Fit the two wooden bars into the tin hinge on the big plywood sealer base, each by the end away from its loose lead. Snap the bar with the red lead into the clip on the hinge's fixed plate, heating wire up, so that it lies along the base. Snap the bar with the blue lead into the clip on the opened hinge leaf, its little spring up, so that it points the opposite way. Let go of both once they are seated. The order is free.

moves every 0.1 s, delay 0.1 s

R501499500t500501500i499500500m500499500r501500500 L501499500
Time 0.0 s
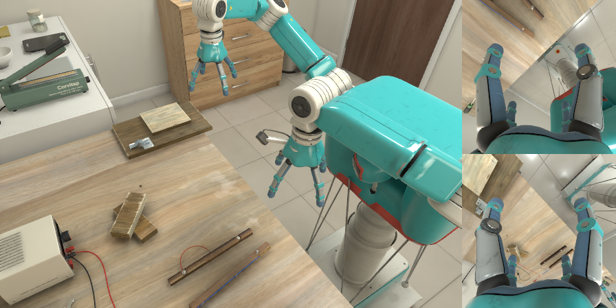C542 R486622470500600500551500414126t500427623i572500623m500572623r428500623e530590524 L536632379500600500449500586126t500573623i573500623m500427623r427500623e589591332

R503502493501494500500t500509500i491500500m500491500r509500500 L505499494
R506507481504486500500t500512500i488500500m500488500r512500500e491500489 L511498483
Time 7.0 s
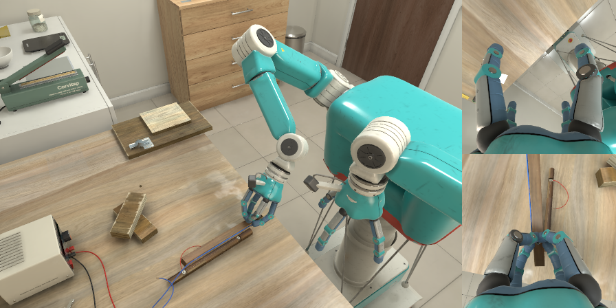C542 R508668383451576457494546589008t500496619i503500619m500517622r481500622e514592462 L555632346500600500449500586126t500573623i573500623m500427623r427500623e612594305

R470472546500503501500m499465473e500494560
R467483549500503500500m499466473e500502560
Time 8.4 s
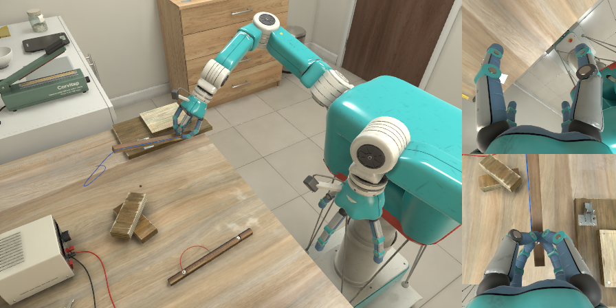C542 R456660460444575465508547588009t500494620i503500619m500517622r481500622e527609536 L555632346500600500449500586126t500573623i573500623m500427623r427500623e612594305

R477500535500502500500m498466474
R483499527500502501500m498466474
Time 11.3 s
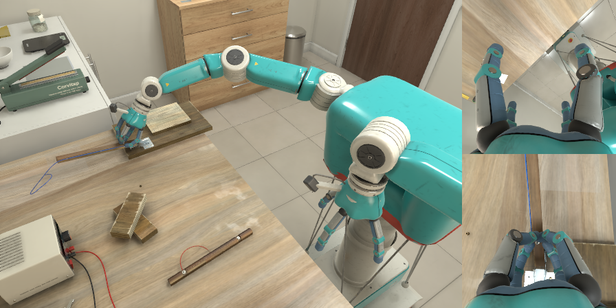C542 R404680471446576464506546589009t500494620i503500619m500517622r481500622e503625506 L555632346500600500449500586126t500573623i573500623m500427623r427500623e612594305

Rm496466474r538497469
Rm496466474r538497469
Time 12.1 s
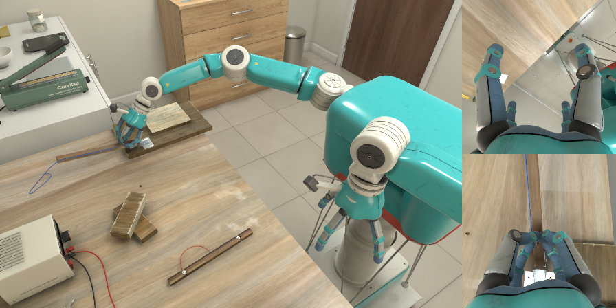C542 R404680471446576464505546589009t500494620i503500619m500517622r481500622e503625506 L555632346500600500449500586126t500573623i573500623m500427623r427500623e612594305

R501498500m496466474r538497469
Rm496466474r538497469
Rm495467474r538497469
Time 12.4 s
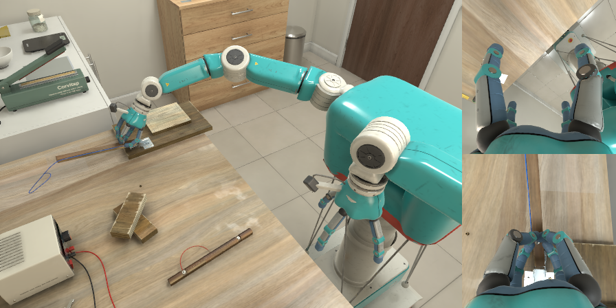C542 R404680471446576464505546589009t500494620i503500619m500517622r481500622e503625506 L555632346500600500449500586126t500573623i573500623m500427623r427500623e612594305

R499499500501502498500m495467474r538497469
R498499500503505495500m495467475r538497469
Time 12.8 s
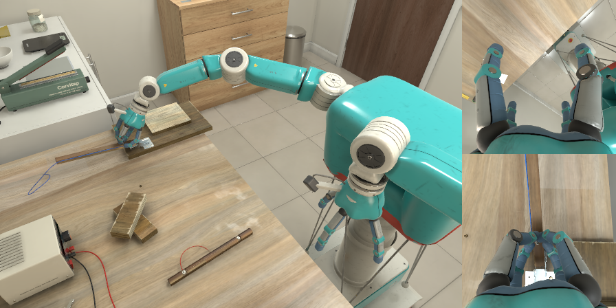C542 R403680471448579469512543590009t500494620i503500619m500517622r481500622e502626503 L555632346500600500449500586126t500573623i573500623m500427623r427500623e612594305

R498501501503505495500m495467475r538496469
R498500501502504497500m495467475r538496469
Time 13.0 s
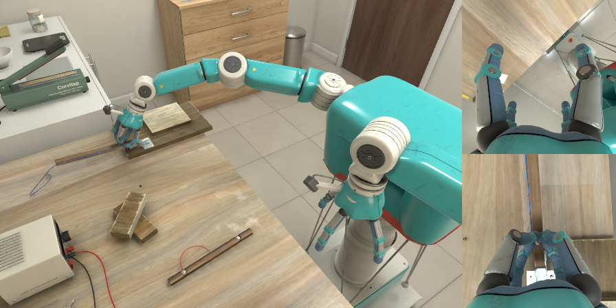C542 R402681471451583473518540590009t500494620i503500619m500517622r481500622e500627498 L555632346500600500449500586126t500573623i573500623m500427623r427500623e612594305

Rm495467475r538496469
Rm495467475r538496469
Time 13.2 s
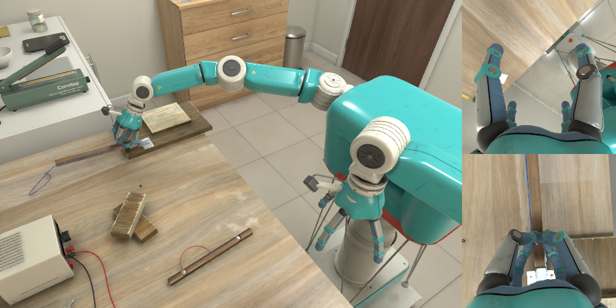C542 R402681471452584475521538590009t500494620i503500619m500517622r481500622e499628494 L555632346500600500449500586126t500573623i573500623m500427623r427500623e612594305

R501498501500500500500m495467475r538496469
Rm495467475r538496469
R501498500m495467475r538496469
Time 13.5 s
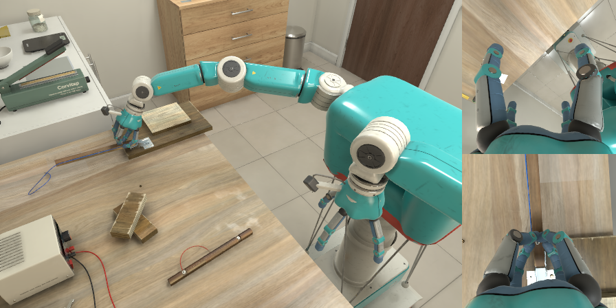C542 R402681472452584476521538590009t500494620i503500619m500517622r481500622e499629494 L555632346500600500449500586126t500573623i573500623m500427623r427500623e612594305

Rm495467476r538496469
R500500501m495467476r538496469
R500503501m495467476r538496469
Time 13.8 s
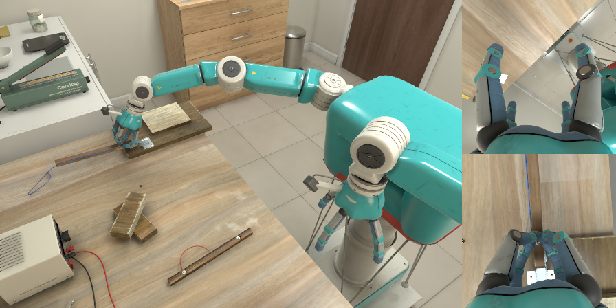C542 R402681472452584475521538590009t500494620i503500619m500517622r481500622e499628494 L555632346500600500449500586126t500573623i573500623m500427623r427500623e612594305

R500505500m495467476r538496469
R501503500500500499500m495467476r538496469
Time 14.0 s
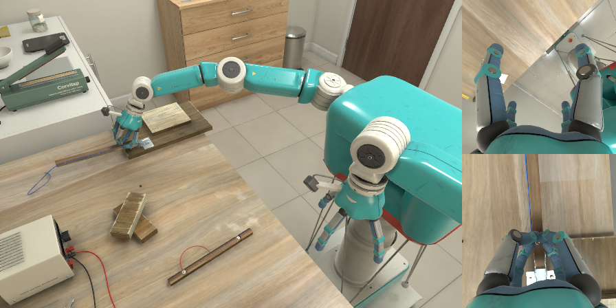C542 R402682472452584476521538590009t500494620i503500619m500517622r481500622e499629494 L555632346500600500449500586126t500573623i573500623m500427623r427500623e612594305

R501501501m495467476r538496469
R501501500m495467476r538496469
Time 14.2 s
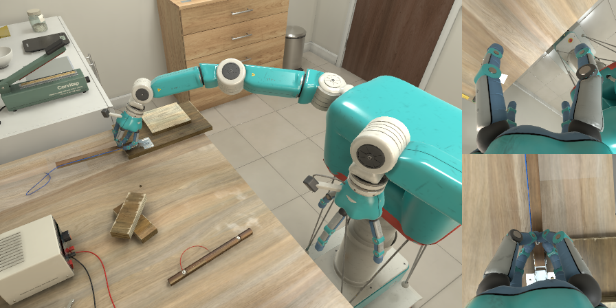C542 R402683472453585476521538590009t500494620i503500619m500517622r481500622e499630493 L555632346500600500449500586126t500573623i573500623m500427623r427500623e612594305

R501501501m495467476r538496469
R501500502501500499500m494467476r538496469
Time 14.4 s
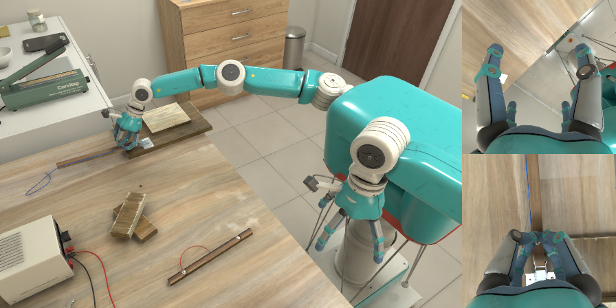C542 R402684472453585476521538590009t500494620i503500619m500517622r481500622e499631492 L555632346500600500449500586126t500573623i573500623m500427623r427500623e612594305

R502500502m494468476r538496469
R504500502m494467476r538496469
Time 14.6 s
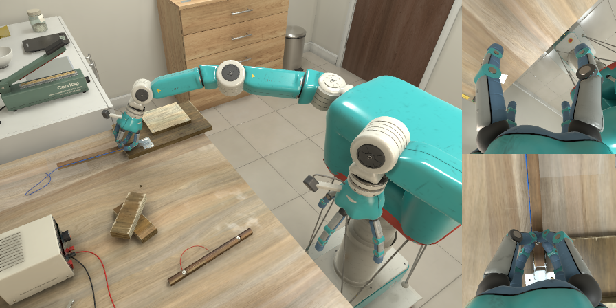C542 R402684472454585476522537590009t500494620i503500619m500517622r481500622e499631492 L555632346500600500449500586126t500573623i573500623m500427623r427500623e612594305

R505499503500500499500m494468476r538496469
R504499502m494468476r538496468
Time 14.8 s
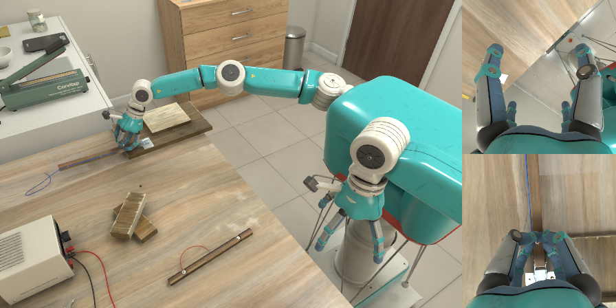C542 R403685472454586477522536591009t500494620i503500619m500517622r481500622e499631493 L555632346500600500449500586126t500573623i573500623m500427623r427500623e612594305

R503500502m494468476r538496468
R504500502m494468476r538496468
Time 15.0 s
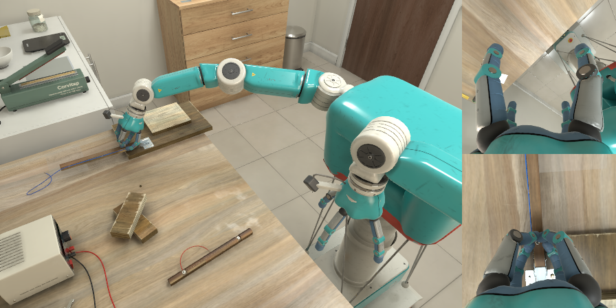C542 R403685473455586477522536591009t500494620i503500619m500517622r481500622e499630494 L555632346500600500449500586126t500573623i573500623m500427623r427500623e612594305

Rm494468476r538496468
R502499501m494468476r538496468
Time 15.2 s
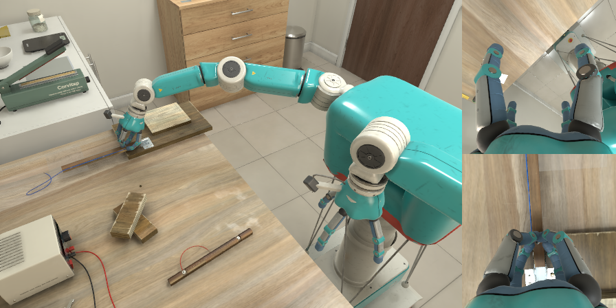C542 R404685473455586476522536591009t500494620i503500619m500517622r481500622e499629495 L555632346500600500449500586126t500573623i573500623m500427623r427500623e612594305

Rm494468476r538496468
Rm494468476r538496468
Rm494468476r538496468
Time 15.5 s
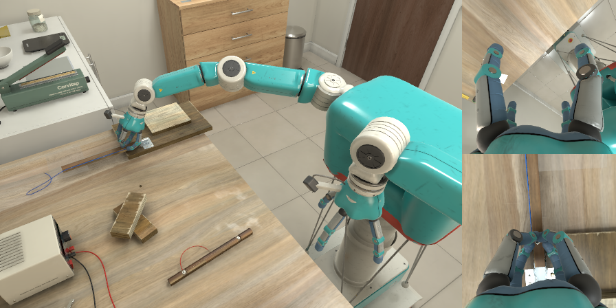C542 R404685473455586476522536591009t500494620i503500619m500517622r481500622e499629496 L555632346500600500449500586126t500573623i573500623m500427623r427500623e612594305

R501498501m494468477r538496468
R500498500t500516488i477500480m498474484r532496478
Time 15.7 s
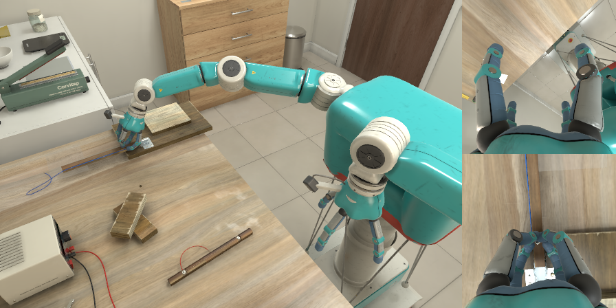C542 R404685473455586476522536591009t500494620i503500619m500517622r481500622e499629496 L555632346500600500449500586126t500573623i573500623m500427623r427500623e612594305

R500497500t500506497i491500495m498491496r512498495
Rt500499500i501500500m500501500r499500500
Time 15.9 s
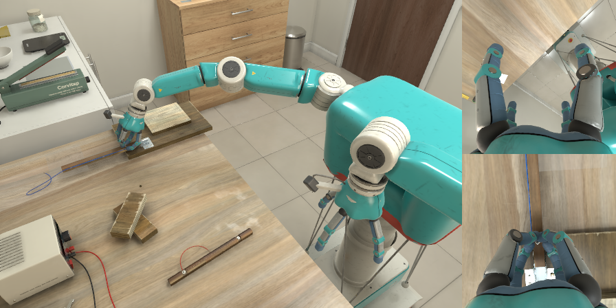C542 R404685473455586477522536591010t500494620i503500619m500517622r481500622e499629495 L555632346500600500449500586126t500573623i573500623m500427623r427500623e612594305

Rt500498500i502500500m500502500r498500500
Rt500498499i502500499m500503500r497500500
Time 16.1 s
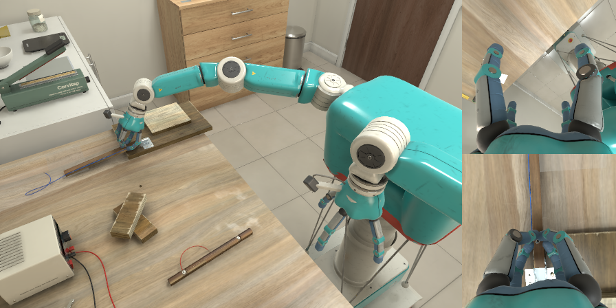C542 R404685473455586477522536591014t500492621i505500621m500518622r479500623e499629495 L555632346500600500449500586126t500573623i573500623m500427623r427500623e612594305

Rt500497499i503500499m500503499r497500499
Rt500489501i514500502m500510500r492500500
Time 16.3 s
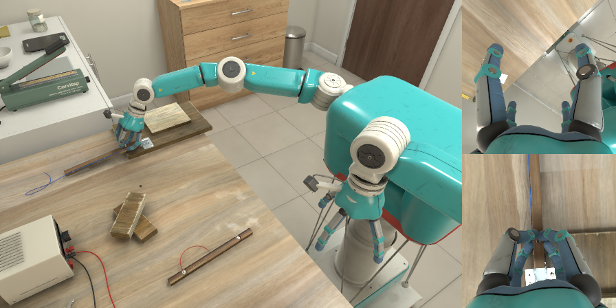C542 R404685473455586477522536591017t500490621i506500620m500520622r477500623e499629495 L555632346500600500449500586126t500573623i573500623m500427623r427500623e612594305

Rt500488502i516500503
Rt500490502i514500503m500506501r497500501
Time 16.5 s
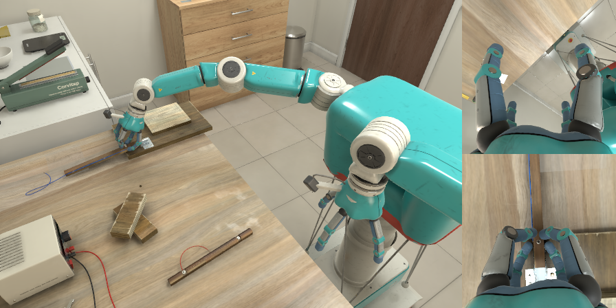C542 R404685473455586476522536591028t500484621i513500621m500525622r473500623e499629495 L555632346500600500449500586126t500573623i573500623m500427623r427500623e612594305

Rm500500501r502500500
R501497500t500497501m500496501r505500500
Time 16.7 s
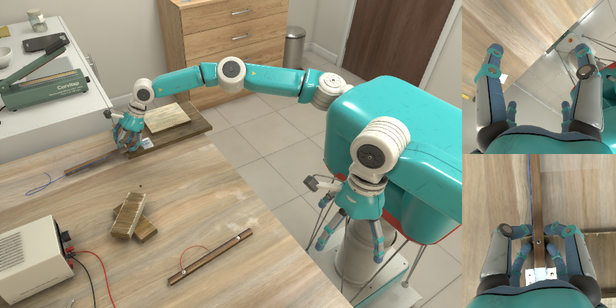C542 R404685473455586476522536591037t500478623i521500623m500529623r471500623e499629495 L555632346500600500449500586126t500573623i573500623m500427623r427500623e612594305

R501494501i502500500m500496500r504500500
R501490501t500499500
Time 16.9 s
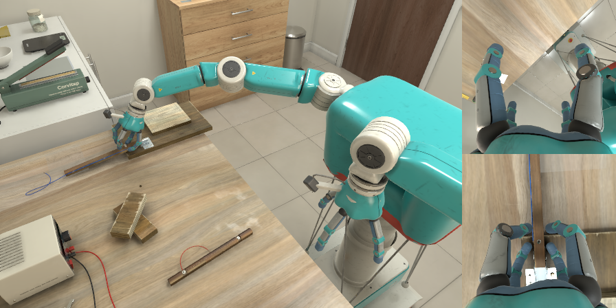C542 R404684473455586476522536591037t500476623i523500623m500526623r474500623e499629495 L555632346500600500449500586126t500573623i573500623m500427623r427500623e612594305

R504487502500499500500i501500500
R507487504500498500500t500505500i496500500m500496500r504500500
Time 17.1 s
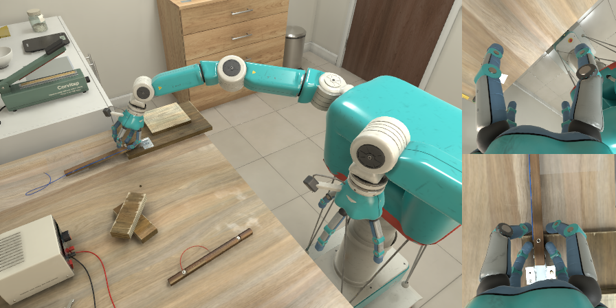C542 R404682473455586476522536591036t500476623i524500623m500525623r475500623e499628495 L555632346500600500449500586126t500573623i573500623m500427623r427500623e612594305

R509489506500498500500m500495500r505500500
R511493506500497501500t500505500i495500500m500495500r505500500
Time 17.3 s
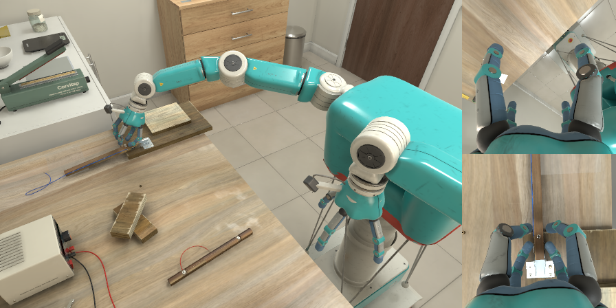C542 R406680474455586476520536591032t500478623i522500623m500523623r477500623e500626498 L555632346500600500449500586126t500573623i573500623m500427623r427500623e612594305

R513498507500497501500t500505500i495500500m500495500r505500500
R513500507500498500500t500505500i495500500m500495500r505500500
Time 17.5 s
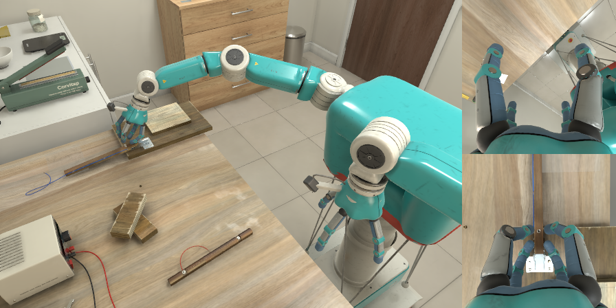C542 R408679475455586475518536591026t500481623i520500623m500520623r480500623e502623502 L555632346500600500449500586126t500573623i573500623m500427623r427500623e612594305

R509501505500499499500t500505500i495500500m500495500r505500500
R504501502501499499500t500505500i495500500m500495500r506500500
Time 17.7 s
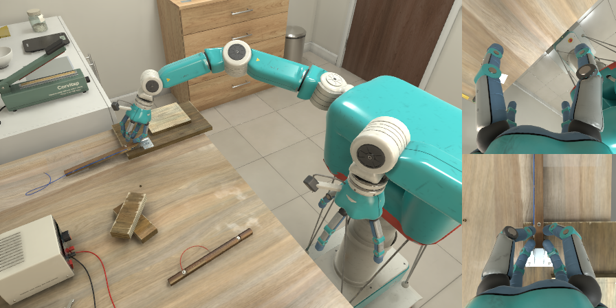C542 R411680477456586474517536592020t500485623i517500623m500517623r483500623e504621506 L555632346500600500449500586126t500573623i573500623m500427623r427500623e612594305

R501502501t500505500i495500500m500495500r506500500
R501503500500500499500t500505500i495500500m500495500r506500500
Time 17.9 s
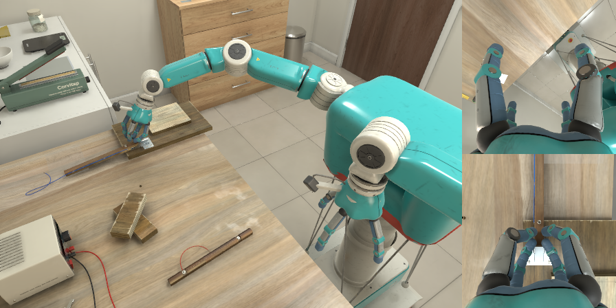C542 R411680477457587475517535592014t500488623i514500623m500515623r486500624e504621507 L555632346500600500449500586126t500573623i573500623m500427623r427500623e612594305

R501504500t500505500i495500500m500494500r506500500
R500506500t500505500i495500500m500494500r506500500
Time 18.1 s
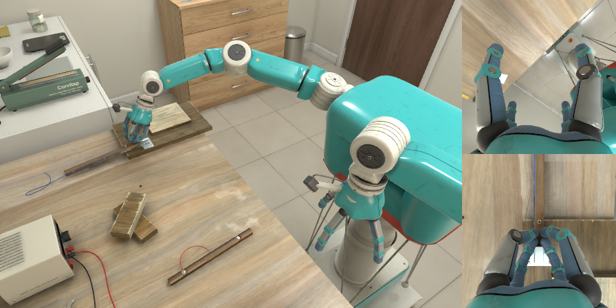C542 R411681477457587475517535592008t500491623i511500623m500512624r489500624e504621506 L555632346500600500449500586126t500573623i573500623m500427623r427500623e612594305

R500507501t500505500i494500500m500494500r506500500
R501508501t500505500i494500500m500494500r506500499
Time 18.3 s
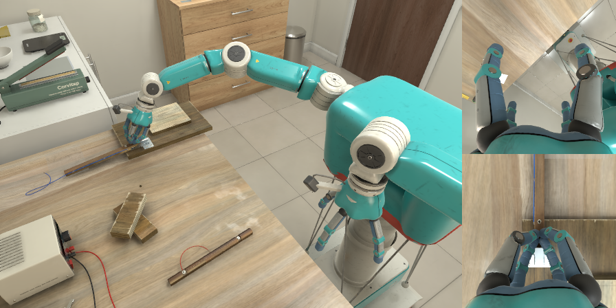C542 R411683477457587475517535592003t500493624i509500624m500509624r492500624e503622506 L555632346500600500449500586126t500573623i573500623m500427623r427500623e612594305

R501509501t500503498i496500498m500496498r505500498
R501513500t500507496i491500495m500492495r509500495
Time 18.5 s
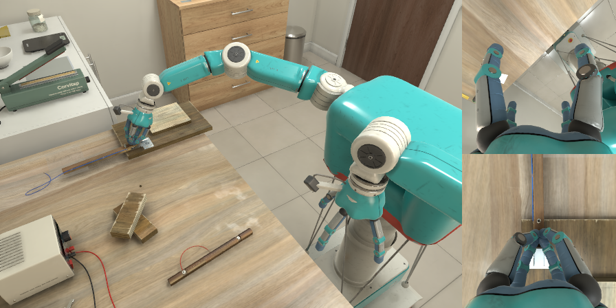C542 R411684477457586474517536592000t500493625i508500625m500507625r493500625e503623506 L555632346500600500449500586126t500573623i573500623m500427623r427500623e612594305

R501516500t500508496m500492496r509500496
R500517501
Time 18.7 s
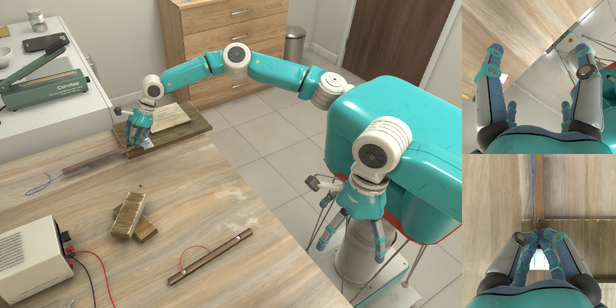C542 R411685477456586474517536592000t500493624i508500624m500506623r494500623e503623506 L556632346500600500449500586126t500573623i573500623m500427623r427500623e612594305

R500518501t500507497i492500496m500493497
Rm500494497r507500497
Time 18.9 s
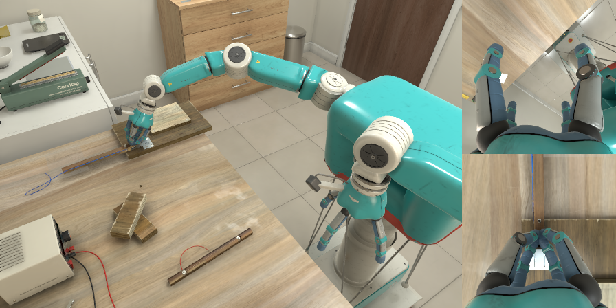C542 R411685477456586474517537591000t500494625i508500624m500506623r494500623e503624507 L556631346500600500449500586126t500573623i573500623m500427623r427500623e612594305

Rt500506496
hold
R500516501t500505496i493500496m500495497r506500497
R500509501t500499498i499500498m500502499r499500499
